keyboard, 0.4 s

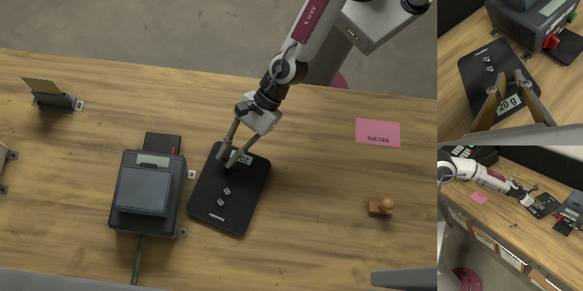R 41 971 311, -48 70 -53, -74 0 67, 21. Camera 1902, 2 94 33, 100 -2 0

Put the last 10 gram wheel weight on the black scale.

> d10 f5 s21 k1 x21
